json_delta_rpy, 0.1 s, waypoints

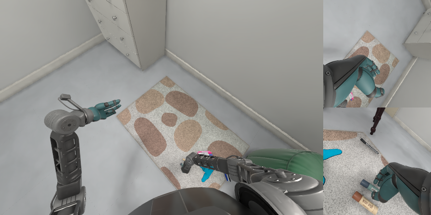R 22 -189 52, 12 -9 -99, -79 60 -15, 23, tips 15 29 124, 23 67 125, 6 67 125, -10 40 66. L 481 143 662, 33 -91 -25, -18 -32 93, 44, tips 15 -18 125, 24 -76 125, 6 -76 125, -10 -40 66. Base. Head -15 69. Camera 214 -15 1159, 35 -9 -93, -26 -97 0

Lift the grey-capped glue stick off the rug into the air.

{"right": {"position": {"x": -1.2, "y": 0.7, "z": -0.3}, "rotation": {"roll": 0.3, "pitch": 0.3, "yaw": 0.0}, "grip": 0.28, "thumb": {"thumb_x": -0.1, "thumb_y": -3.0, "thumb_z": 0.6}, "index": {"index_x": 0.1, "index_y": 1.0, "index_z": 0.2}, "middle": {"middle_x": 0.0, "middle_y": 1.0, "middle_z": 0.4}, "ring": {"ring_x": 0.5, "ring_y": 0.1, "ring_z": 0.8}}, "left": {"position": {"x": 0.6, "y": 0.5, "z": 0.1}, "rotation": {"roll": 0.1, "pitch": -0.7, "yaw": -0.2}, "grip": 0.46, "thumb": {"thumb_x": 0.1, "thumb_y": 0.1, "thumb_z": 0.0}, "index": {"index_x": 0.1, "index_y": -0.4, "index_z": 0.1}, "middle": {"middle_x": 0.3, "middle_y": -0.2, "middle_z": -0.2}, "ring": {"ring_x": -0.2, "ring_y": 0.0, "ring_z": 0.2}}, "base": {"forward": -0.1, "left": -0.3, "turn_left": 0.0}, "head": {"pan": -0.6, "tilt": 0.0}}
